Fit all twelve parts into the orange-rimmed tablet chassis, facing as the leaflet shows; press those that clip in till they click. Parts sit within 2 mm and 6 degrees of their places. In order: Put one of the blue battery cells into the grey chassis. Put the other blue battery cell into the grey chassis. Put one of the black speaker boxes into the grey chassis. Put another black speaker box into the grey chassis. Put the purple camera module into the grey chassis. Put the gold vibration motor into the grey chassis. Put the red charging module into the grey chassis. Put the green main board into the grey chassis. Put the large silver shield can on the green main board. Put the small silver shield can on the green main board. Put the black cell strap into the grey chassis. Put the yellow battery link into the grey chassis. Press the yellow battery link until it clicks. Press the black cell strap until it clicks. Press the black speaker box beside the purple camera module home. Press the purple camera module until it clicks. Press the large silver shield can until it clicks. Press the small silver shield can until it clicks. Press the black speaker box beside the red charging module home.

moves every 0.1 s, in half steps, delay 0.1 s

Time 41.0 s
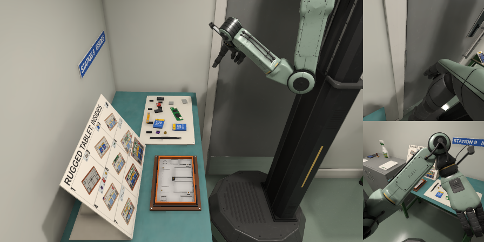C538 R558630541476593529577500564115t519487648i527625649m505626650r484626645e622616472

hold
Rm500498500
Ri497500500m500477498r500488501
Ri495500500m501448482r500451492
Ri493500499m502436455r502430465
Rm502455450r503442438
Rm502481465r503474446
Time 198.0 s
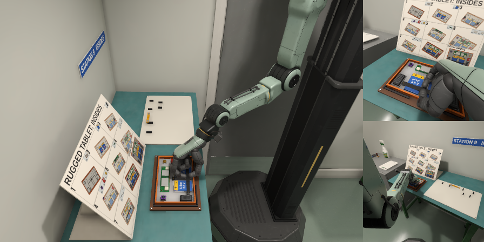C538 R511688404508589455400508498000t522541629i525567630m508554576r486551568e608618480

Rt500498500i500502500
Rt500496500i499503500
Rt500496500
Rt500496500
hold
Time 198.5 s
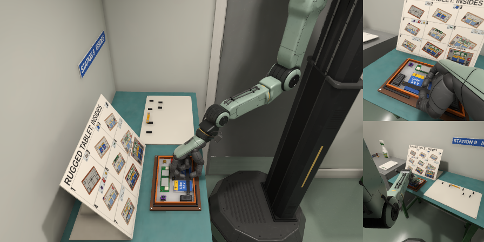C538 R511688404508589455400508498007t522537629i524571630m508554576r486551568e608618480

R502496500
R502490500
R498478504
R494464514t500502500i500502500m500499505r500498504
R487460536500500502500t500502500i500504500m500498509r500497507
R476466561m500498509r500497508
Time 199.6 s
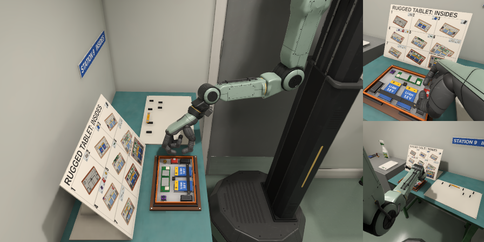C538 R502677427506589454400506497007t522537629i524575631m508552589r486548579e611618480

R463496589500500502500
R463498589500500502500
R463500589500500502500
R463498589
R463500589500502502500
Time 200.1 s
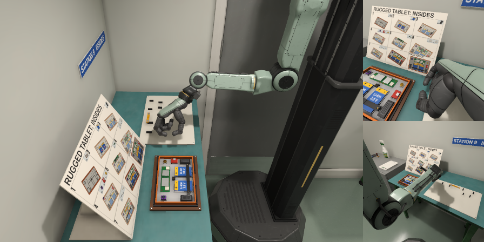C538 R492675451505588453400504497007t522537629i524575631m508552589r486548579e605618479

R461502589
R461502589502500502500
R461504589502500502500
R461506589500500502500
R459508587500500502500
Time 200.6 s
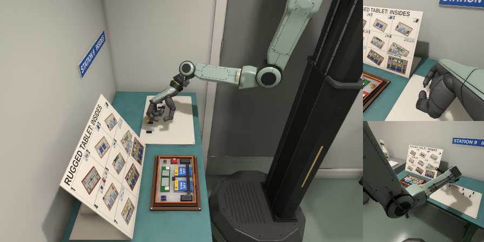C538 R481676476503588452400502497007t522537629i524575631m508552589r486548579e591616483

R459510587500500502500
R463514581
R468518565
R477520545
R485520530
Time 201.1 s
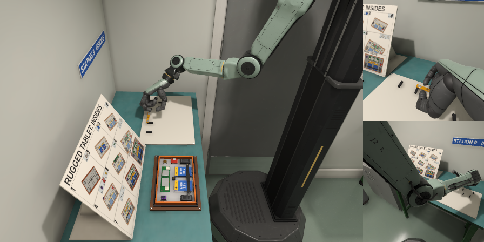C538 R471679498502587451400501497007t522537629i524575631m508552589r486548579e575611495

R494518514
R498512504
R500508500
hold
hold
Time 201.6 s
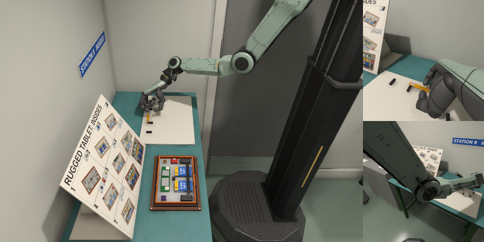C538 R469684503502587452400501497007t522537629i524575631m508552589r486548579e570609498

hold
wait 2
R494502496
R488506492500500502500
R482514487
R478522485
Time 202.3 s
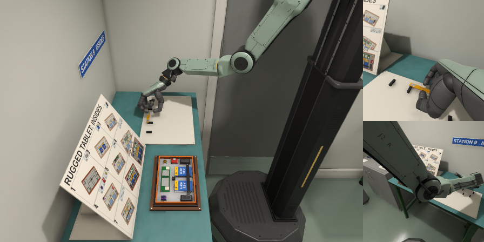C538 R467685501501588452400500497007t522537629i524575631m508552589r486548579e569609498

R482522487
R492520494
R498512500
R502506500
hold
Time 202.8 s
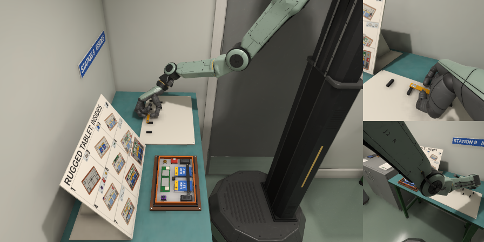C538 R464690499501588452400500497007t522537629i524575631m508552589r486548579e564607499

hold
Rt500501500i500498500
Rt500505500i500495500
hold
Ri501495500
Rt500502500i501495500
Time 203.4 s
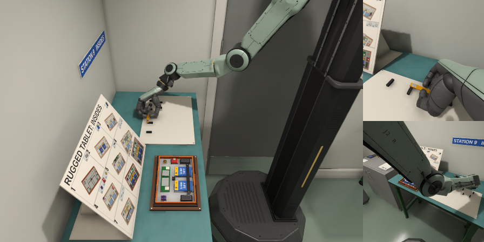C538 R464690499501588452400500497001t522542629i524571631m508552589r486548579e564607499

Rt500503500i501495500
Rt500499500i500498500
Rt500501498i500498498
Rt500504497i500496497m500500497r500501497
Rm500500496r500500496
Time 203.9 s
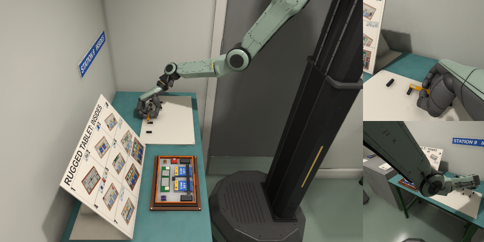C538 R464690499501588452400500497000t522541629i525567630m508552589r486548579e564607499

Rt501506498i501496498
Rm500500496r500500497
Rm500500496r500500497
Rm500500496r500500497
Rm500500496r500501497
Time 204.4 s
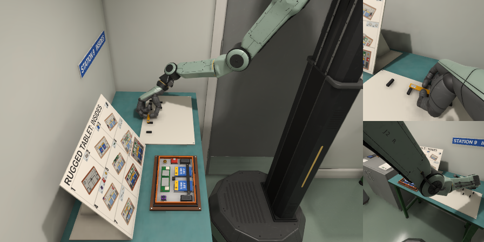C538 R464690499501588452400500497000t522542629i525568630m508552582r486549573e564607499

Rm500500496r500501497
hold
Rm500501497r500501497
R500494500
R500484498
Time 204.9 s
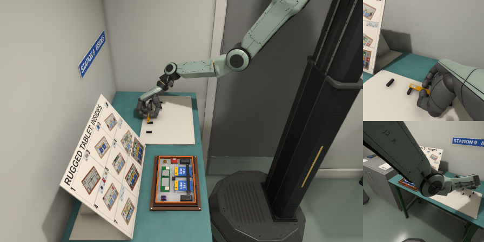C538 R464690499501588452400500497000t522542629i525568630m508553577r486550569e565607499

R506470490m500501499r500501499
R515460476502502500500
R528462453
R538470431
R541478415502500500500
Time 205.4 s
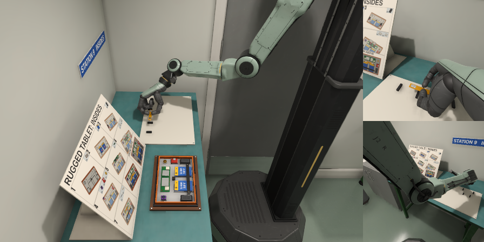C538 R469681492500588453400500498000t522542629i525568630m508554575r486551567e574611493

R541486409
R539490405502500500500
R537492403
R535496403500500500500
R535498403502500500500
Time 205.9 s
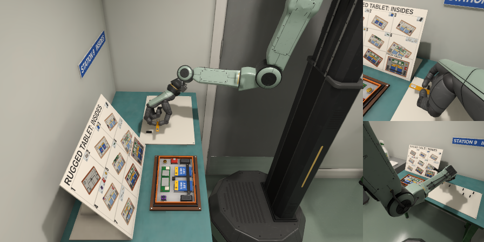C538 R479678466500590456400500499000t522542629i525568630m508554575r486551567e592617482

R533498403
R529500403500500500500
R527502403502500500500
R527502401
R527504401500500502500
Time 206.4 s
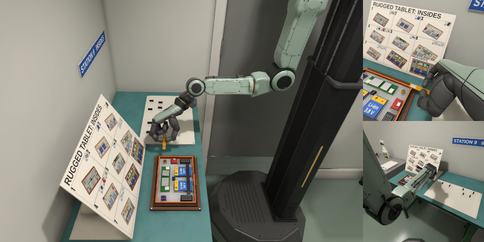C538 R488678439500591458400500499000t522542629i525568630m508554575r486551567e602618478

R527506403502500500500
R527508403
R525512403500500500500
R523518417
R520520433500500500500
